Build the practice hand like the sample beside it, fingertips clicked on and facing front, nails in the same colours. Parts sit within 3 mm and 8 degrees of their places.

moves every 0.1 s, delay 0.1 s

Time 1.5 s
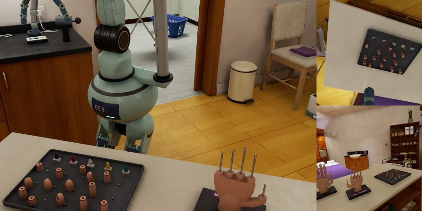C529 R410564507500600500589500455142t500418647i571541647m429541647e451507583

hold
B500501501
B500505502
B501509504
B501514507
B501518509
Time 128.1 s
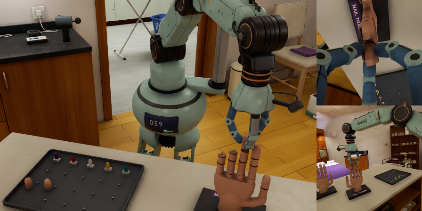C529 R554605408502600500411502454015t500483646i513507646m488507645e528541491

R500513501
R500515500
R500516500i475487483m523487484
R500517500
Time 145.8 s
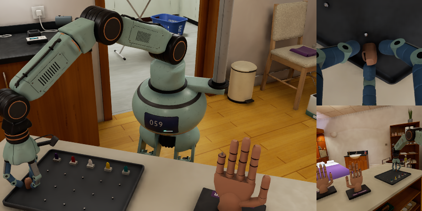C529 R408660433500600500491500400028t500478646i519511647m481511646e459562493

Rt500505500i496497500m504498500
Rt500506500i495497500m505497500
Rt500506500i495498500m505497500
Rt500501499i498499499m501499499
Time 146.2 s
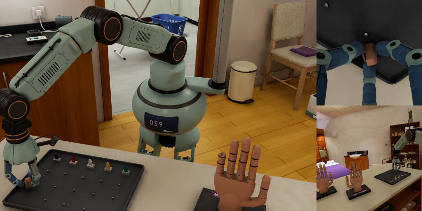C529 R408660433500600500491500400019t500483648i515509648m485509648e459562493

Rt500508495i489493493m511494493
Rt500516490i480487486m520488486
R500499500t500522488i474485482m526485482
R500494500
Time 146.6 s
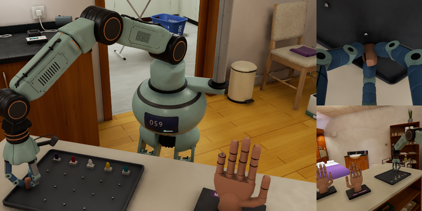C529 R408660433500600501491501400016t500484646i514508646m486508646e459562493

R501487500500501500500t500520489
R507476499500502500500
R516466497500504500500
R527464495500507500500
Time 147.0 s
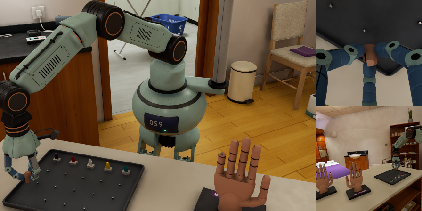C529 R413648432500600500486500401016t500485646i513508646m486508646e462556494

R537466494500510500500
R543469493500510500500
R545472493500510500500
R546475493500511500500i476484483
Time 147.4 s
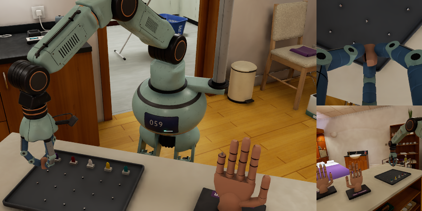C529 R429637430500600500473500404016t500485646i513508646m486508646e474543497

R547476492500511499500
R549478492500510499500
R549480492500510499500
R550480492500511499500
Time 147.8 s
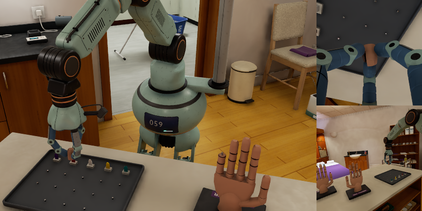C529 R453626426500600499456499410016t500485646i514508646m487508645e485534500

R549481492501511500500
R549482492501510500500
R550484492500510499500
R551484492500510499500
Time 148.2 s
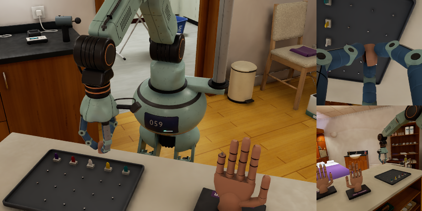C529 R472619423499600500444500417016t500485646i514508646m487508645e495530502

R551484492500510499500
R551484492500511499500
R550486492500511500500
R551486492500510500500i475484482m524486484
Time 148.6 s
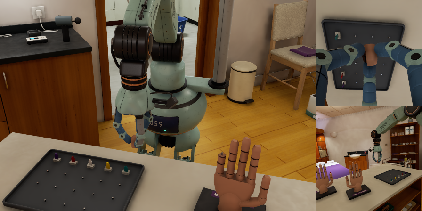C529 R496612420499600500430499428016t500485646i514508646m487508645e503527503

R551486492500510499500
R551487492500511499500
R552488492500511499500
R553488491499510500500
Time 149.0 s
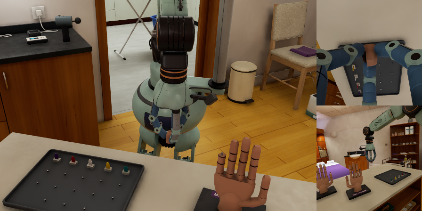C529 R516607417500600500421500439016t500485646i514508646m487508646e511528502

R552489492500510500500
R549491492500509499500
R543493493500508499500
R532496495500506499500
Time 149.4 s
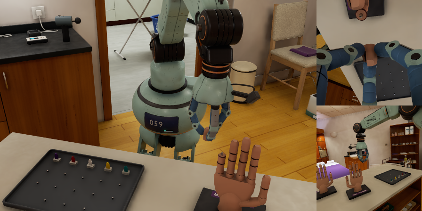C529 R539602413499600500413499451016t500485646i514508646m487508646e520532498

R520500497
R509501498
hold
hold
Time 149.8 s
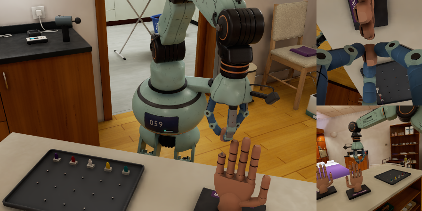C529 R542603413500600500412500452016t500485646i514508646m487508646e522533497

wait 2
R500504501499499499500
R500510501498499498500
R499516501
R499519500
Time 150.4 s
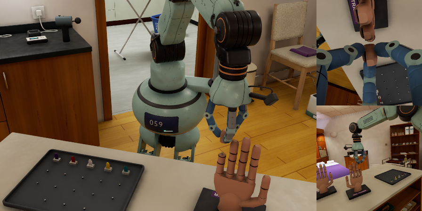C529 R542607413502600498413501451016t500485646i514508646m487508646e522532498

R500517500
R500512500
R500506500
R500502500
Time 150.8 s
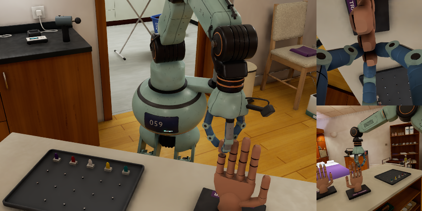C529 R542612413502600498413501451016t500485646i514508646m487508645e522533497

Rm523485485
hold
hold
R500503500
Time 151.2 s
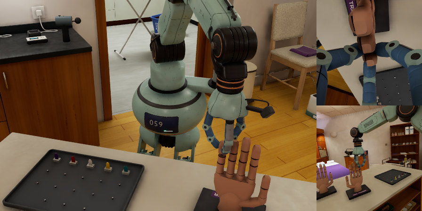C529 R542612413502600498413501451016t500485646i514508646m487508646e522533497

R500505500501500501500
R500508501
R500510501
R500513500
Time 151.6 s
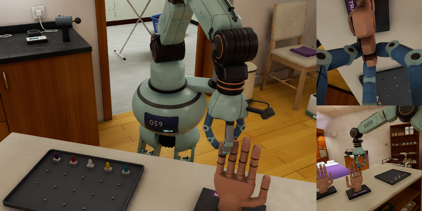C529 R542613413501600498413500451015t500484646i514508645m487508646e522533496

R500515500
R500516501i475486483m524486483
R500514501
R500514501
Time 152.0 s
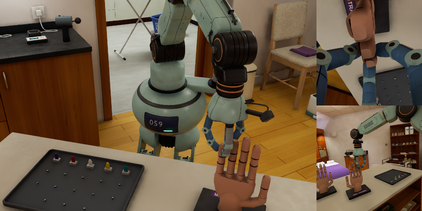C529 R542614413501600498413500451015t500484646i514507645m488508644e522534496

hold
R500507500
R501501500
R501500501
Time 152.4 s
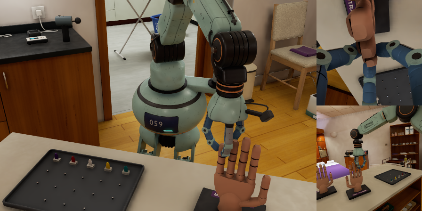C529 R542614413501600499413500451015t500484646i514508645m487508645e522534496

hold
R500501501
hold
Rt500516492i480489488m518489489
R500500501t500505498i493496497m507496497
R500499501t500499500i501500500m499500500
R500493500t500497500i502501500m497501500
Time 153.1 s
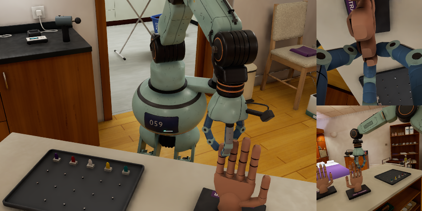C529 R542614413501600499413500451018t500483647i515508646m487509645e522534496

R499487501t500496500i503502500m497502500
R491483505500499500500
R481484510500498500500t500497500
R468492516500497500500t500498500i501501500m498501500
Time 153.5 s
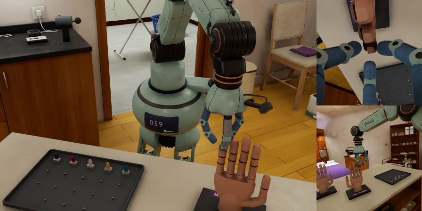C529 R537607416501600499414500450025t500479646i518510646m484511645e520531499

R457501521500496500500i501501500m497501501
R452508524500496501500t500499500
R452513525500496501500t500499500i501501501
R452517525501495501500
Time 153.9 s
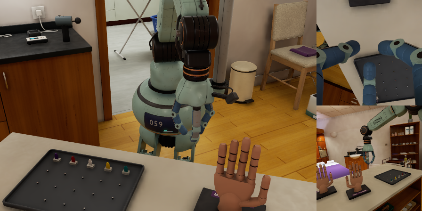C529 R519611425501600498417500445028t500478646i519511646m481511646e512523508

R453518524501495500500m499500500
R454520523500496500500
R454521523500496501500
R454523523500495501500
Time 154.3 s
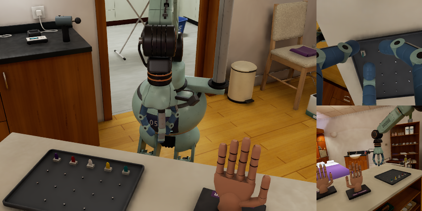C529 R498619435501600499421500439030t500477646i520512647m481511646e505520514

R456524522500495501500
R457526522501496501500
R457529522501496501500
R459531521500495501500
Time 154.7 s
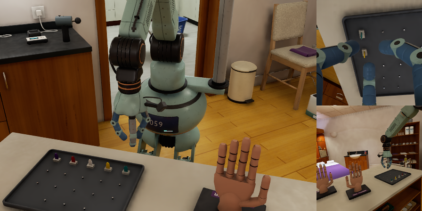C529 R477633445501600499426500433030t500477646i520512647m480511646e498521514

R461532520500495501500
R466534518500496501500
R472535514500496501500
R483529509
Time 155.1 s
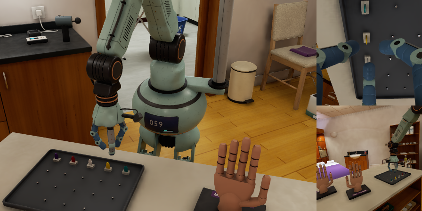C529 R464645452500600499430500429030t500477646i520512647m480511646e491525510

R492520504
R498509501
hold
hold
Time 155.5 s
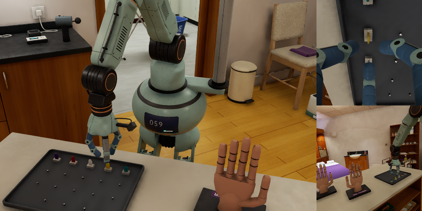C529 R462651453500600499430499428030t500477646i520512647m480511646e489527508

R501505501501499500500t500505500i496497500m504498500
R501511501
R501514500t500501500i498499499m501500500
R500513500t500505498i492495496m507496497
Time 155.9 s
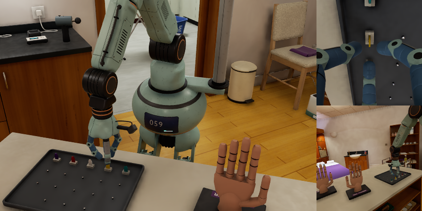C529 R462655453500600500431500428022t500481646i516509647m483510646e488529506

R500511501t500501500i499500500m500499500
R500509500t500506498i493496497m506496497
Rt500509496i489494494m511494494
Rt500499501i502501501m499501501
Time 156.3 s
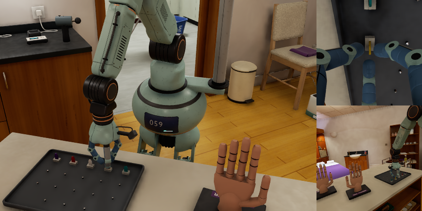C529 R462658453500600500431500428009t500487644i509505643m489506643e487530504

R500500500t500495502
Rt500493503i509505504
Rt500497501
Ri502501501
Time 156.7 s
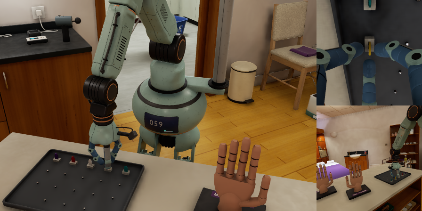C529 R462658453500600500431500428019t500482646i515509646m485509646e487530504

hold
hold
hold
hold
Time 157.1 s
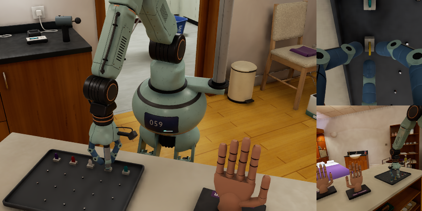C529 R462658453500600500431500428020t500482647i516509647m485509646e487530504

hold
hold
hold
hold
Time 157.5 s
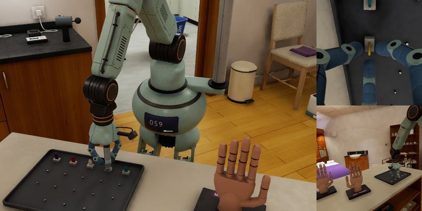C529 R462658453500600500431500428020t500482647i516509647m485509646e487530504

hold
hold
hold
hold
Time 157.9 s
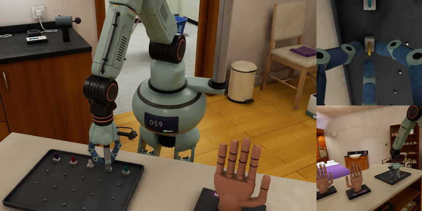C529 R462658453500600500431500428020t500482647i516509647m485509646e487530504

hold
hold
Rt500505500i495497500m503498501
hold
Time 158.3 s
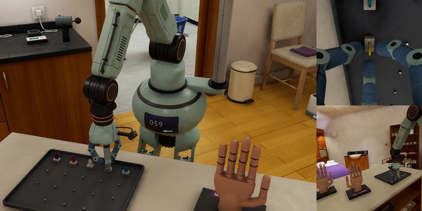C529 R462658453500600500431500428019t500483647i515509647m485509646e487530504

Rt500505500i495497500m504498500
Rt500505500i495497500m505497500
Rt500505500i495497500m505497500
Rt500505500i495497500m505497500
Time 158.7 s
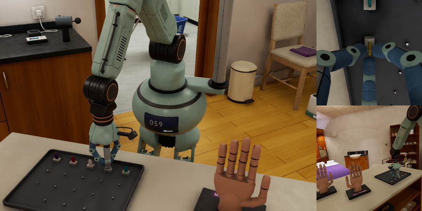C529 R462658453500600500431500428006t500489647i509505647m490506647e487530504

Rt500505500i495497499m505497499
Rt500501499i497498498m502499498
Rt500503498i495497496m504497497
hold
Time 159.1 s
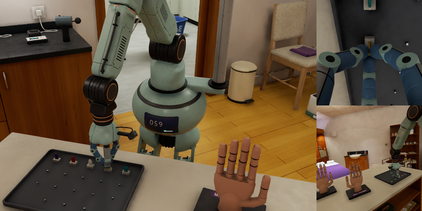C529 R462658453500600500431500428002t500491647i507505647m493504646e487530504

R500497500m504498498
R500491500i496497498
R502481499
R507469496500501500500
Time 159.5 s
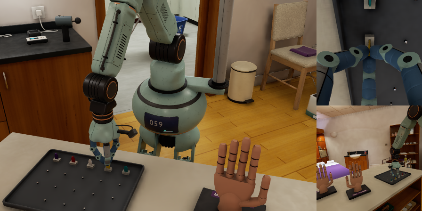C529 R463654453500600500431500428001t500491647i507504647m493504646e488528506

R516461492500502500500
R525458488500502500500
R532460484500502500500m502499499
R537463481500502500500
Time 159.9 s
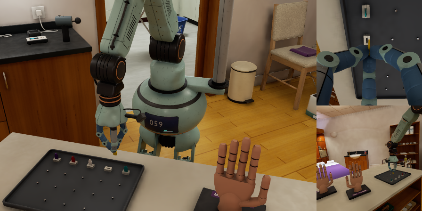C529 R473637448499600500429499430000t500491647i507504647m494504646e496522513

R539467480500502499500
R541469479500502499500
R542471479500502500500
R543473479500502500500
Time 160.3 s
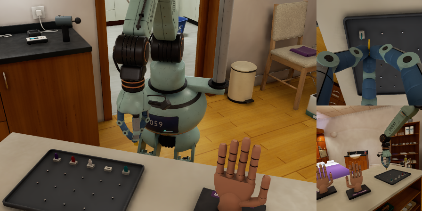C529 R493621438499600500426499433001t500491647i507504647m494504646e503519515

R544474478500502499500t500504498i496496497
R544476478500502499500
R545477477500503499500
R545478477
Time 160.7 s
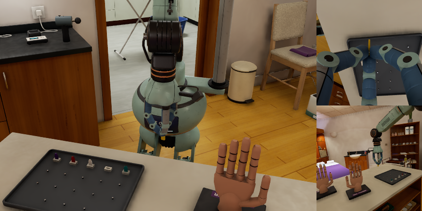C529 R510612430499600500424499435000t500491646i507504646m494504646e509521512

R546479477500502500500
R547480477500502500500
R545482478499502500500
R543485479499502499500
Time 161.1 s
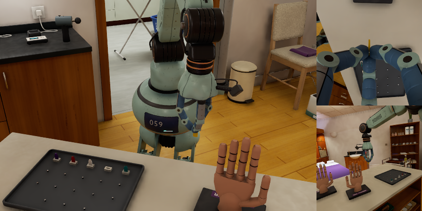C529 R530603420499600500422499437000t500491646i507504646m494504646e516526505

R537489482500502499500i497495498m501500500
R525495487
R514499493
hold
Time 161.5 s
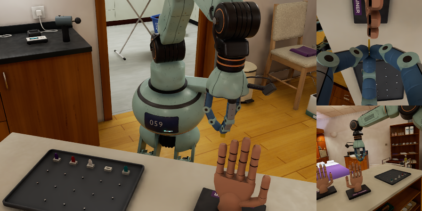C529 R542600415499600500421499439001t500491646i508504647m493504647e522531499

R501500500i496496498m504498498
hold
Rm502499498
R500502501498500501500
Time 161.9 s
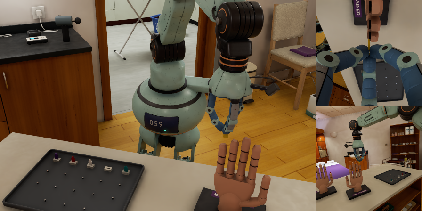C529 R542600415499600499421499439000t500491646i507504647m494504646e522531499

R501506503496501505500
R501508504495501506500
R502509503495500504500
R500509501497500502500
